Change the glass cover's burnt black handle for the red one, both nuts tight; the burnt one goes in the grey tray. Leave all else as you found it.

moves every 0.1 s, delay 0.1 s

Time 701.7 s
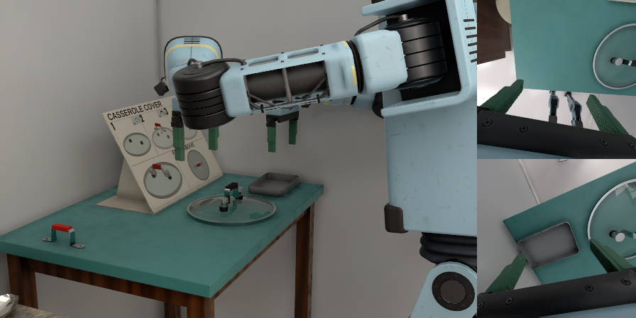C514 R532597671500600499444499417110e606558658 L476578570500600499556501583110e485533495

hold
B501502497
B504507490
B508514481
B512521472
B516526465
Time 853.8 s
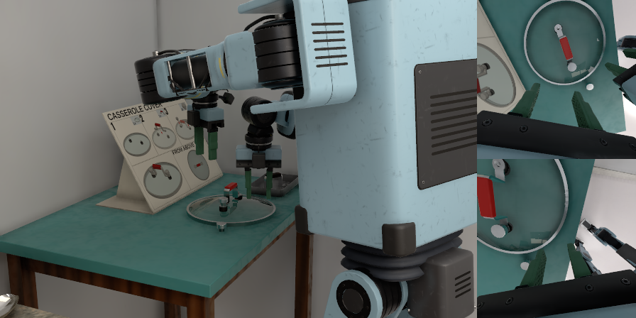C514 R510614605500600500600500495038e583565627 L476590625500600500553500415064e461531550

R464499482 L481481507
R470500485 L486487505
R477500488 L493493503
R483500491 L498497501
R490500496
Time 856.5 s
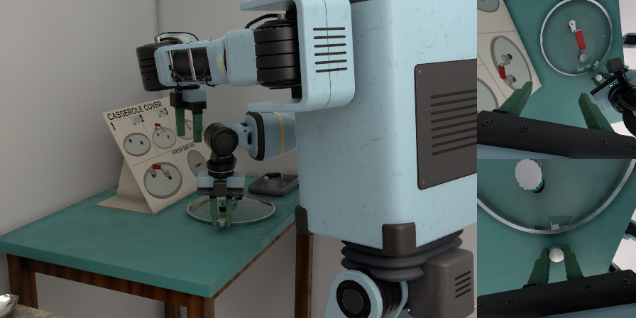C514 R489628595500600501600500496023e564566611 L467581629501600500554500416080e461526552

R500460500500490500500
R503454502500489499500
R513458510499491499500
R524467521499494499500
R534477529
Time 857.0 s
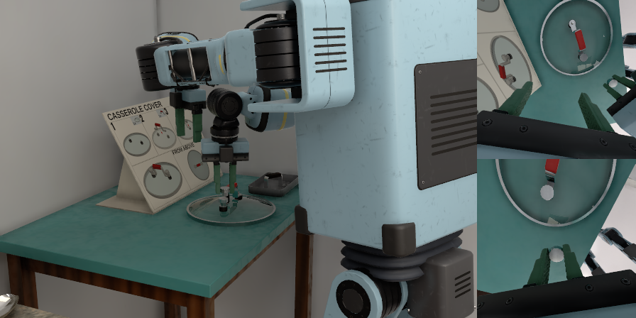C514 R492606598500600500599500513023e565559619 L467581628501600500554500416080e461526552

R538485534500501500500
R537492537
R531496539
R512504542500498499500
R493513545500495499500
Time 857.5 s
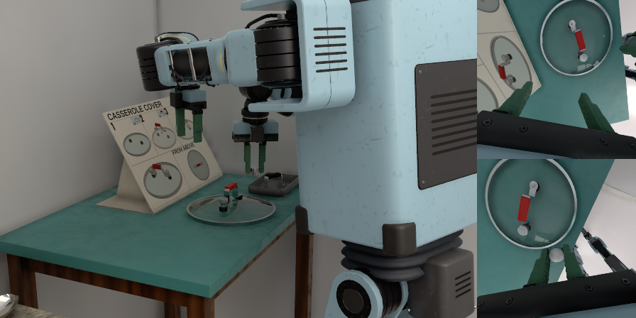C514 R510600617499600500599501514023e584557633 L467581629500600500554500416080e461526552

R482518544500493499500
R480518540500493500500
R482516535501494501500
R485513529501495501500
R488509521501497501500
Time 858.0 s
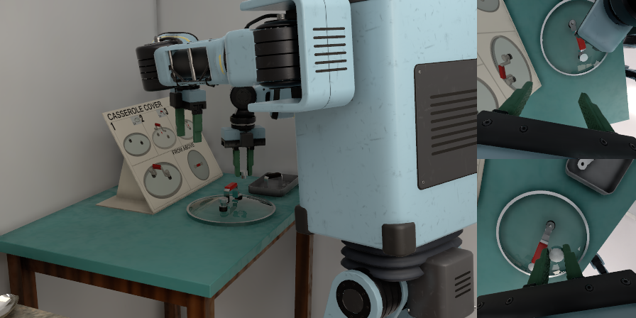C514 R502609639501600500597500525023e580553634 L467581629500600500554500416080e461526552

R491507514501498501500
R495504508
R498501503500499500500
hold
hold
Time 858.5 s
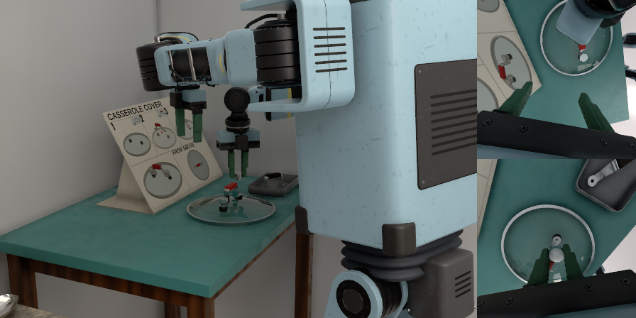C514 R499612644500600500596500528023e575552632 L467581629500600500554500416080e461526552

hold
hold
hold
R500501499
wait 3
R500509500
R501518501
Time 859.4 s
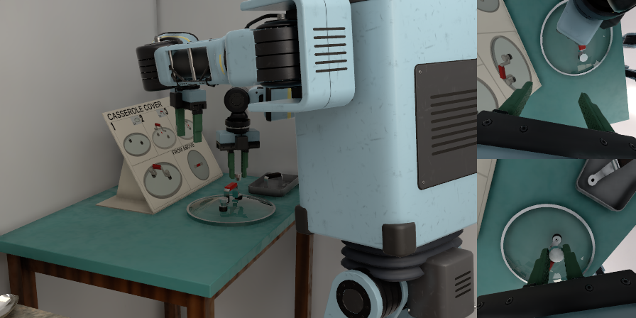C514 R499612644500600500596500528023e575552632 L467581629501600500554500416080e461526552

R501518501
R500512500
R500506500
R500502500
hold
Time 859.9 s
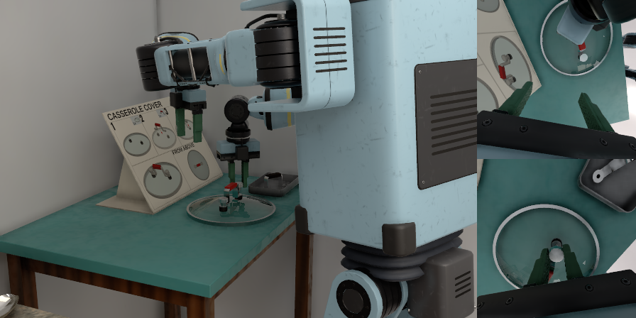C514 R499619644500600500596500528023e575554630 L467581629500600500554500416080e461526552

hold
R500501500
R500502500
R500503500
R500503500
R500504500
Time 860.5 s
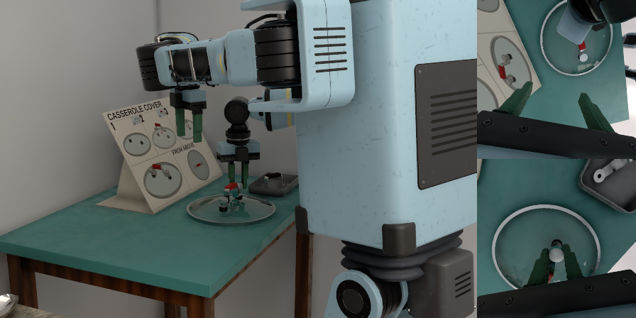C514 R499620644500600500596500528023e574555630 L467581629501600500554500416080e461526552

R500504500
hold
hold
hold
R500500500500523500504
R500500500500547501500
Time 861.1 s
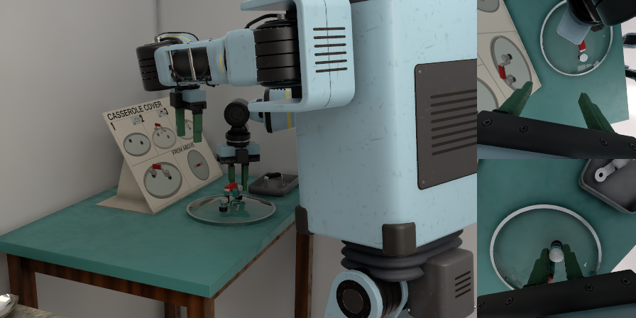C514 R499621644500600500596500528023e574555629 L467581629501600500554500416080e461526552

R500500500500555501500
R500500500500555500500e499504497
R499499500500555500500
R499499500500552501500
R500499500500539501500
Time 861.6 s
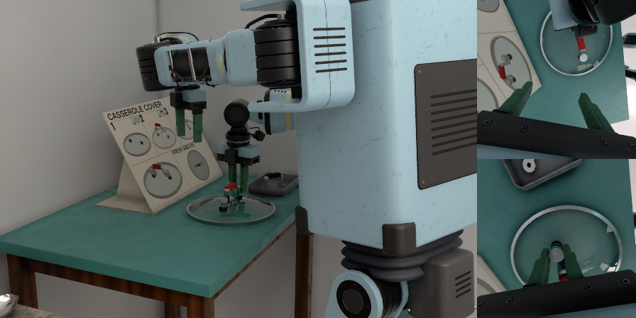C514 R499622644500600500578500437023e574558627 L467581629501600500554500416080e461526552

R500500500500519500510 L500500500
R500500500500487500508
R500500499500459500500
R500501500500446500500
R500500500500444500500
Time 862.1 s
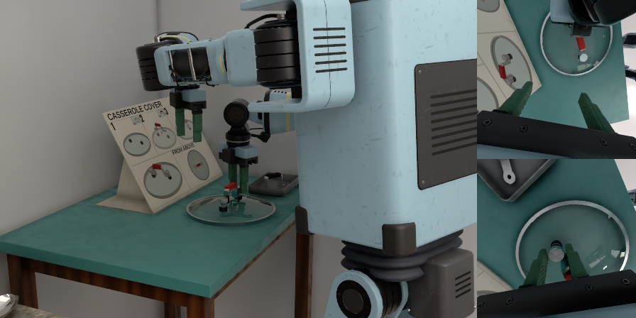C514 R499621644500600500574500432031e574559627 L467581629501600500554500416080e461526552

R500500500500445499500
R500500500500447499500
R500500500500462500500
R500500500500482500487
R500500500500513500500
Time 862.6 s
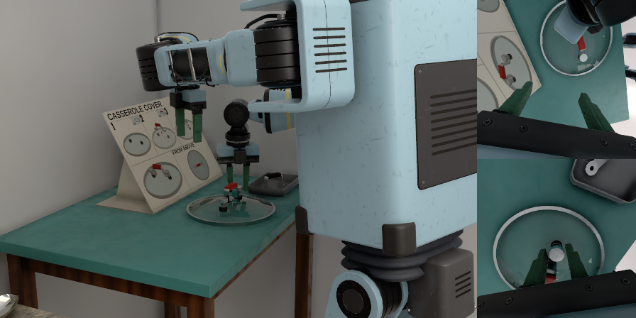C514 R499622644500600500598500519031e574556629 L467581629501600500554500416080e461526552

R500500500500541501500e500502499
R500500500500554501500
R500500500500556500492
R500500500500555500500
R500500500500552501500
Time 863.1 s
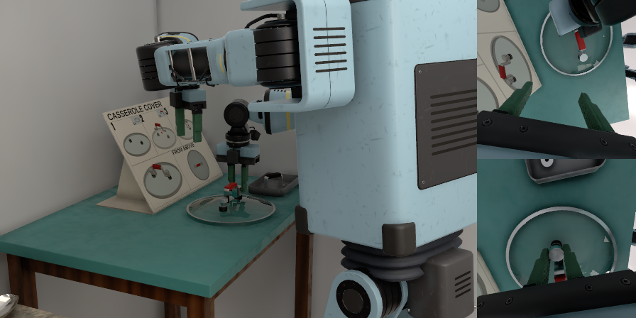C514 R499622644500600500589500454023e574557628 L467581629501600500554500416080e461526552

R500500500500539500500
R500500500500518500510
R500500500500486500508
R500500500500459500500
R500500500500447500500
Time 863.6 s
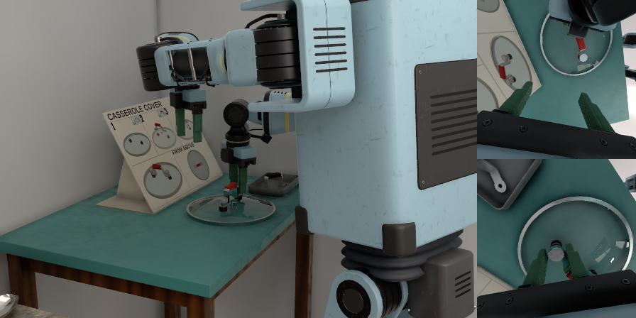C514 R499622644500600500560500420031e574559626 L467581629500600500554500416080e461526552

R500499500500445500500
R500499500500445499500
R500500500500447499500
R500500500500461500500
R500500500500482500487
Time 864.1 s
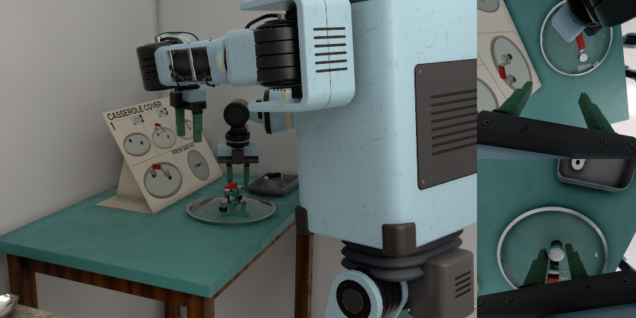C514 R499622644500600500600500508031e574556628 L467581629501600500554500416080e461526552

R500500500500514500500e500499501
R500500500500541501500
R500500500500553501500
R500500500500555501500
R500500500500556501492
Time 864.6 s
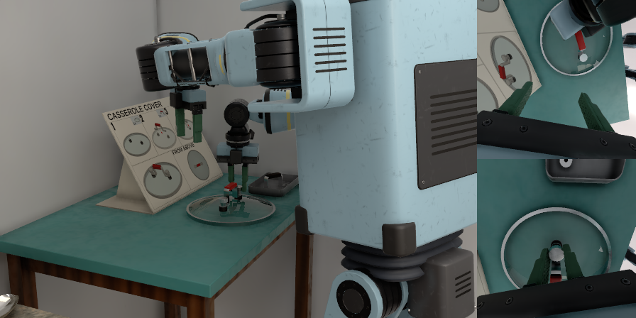C514 R499622644500600500597500474023e574557628 L467581629501600500554500416080e461526552

R500500500500553501500
R500500500500538500500
R500500500500518500510
R500500500500487500508 L500500500
R500501500500459500500
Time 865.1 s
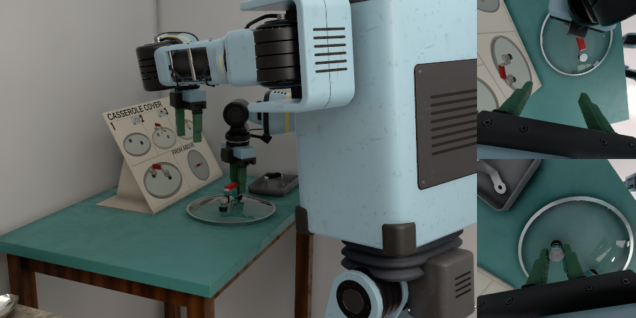C514 R499621644500600500551500414033e574560626 L467581629500600500554500416080e461526552

R500500500500447500500
R500500500500445500500e501490507
R500500500500444499500
R500500500500447499500
R500500499499462500500
